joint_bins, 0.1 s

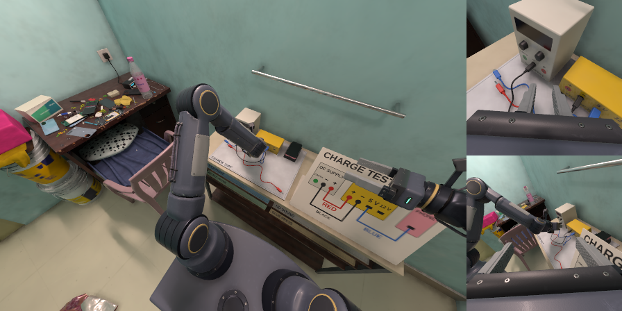R joints 7 1 -12 115 60 72 80, 405 -155 1074, 32 91 -27, 87 -40 -30, 110. L joints 2 48 9 105 62 -51 129, 600 237 806, 66 39 -64, 51 -86 0, 28. Torso joints 429. Base. Camera 39 35 1436, 54 29 -79, 47 -88 0

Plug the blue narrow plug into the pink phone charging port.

128 128 128 128 128 128 128 255 129 132 126 121 140 118 133 65 128 128 128 128
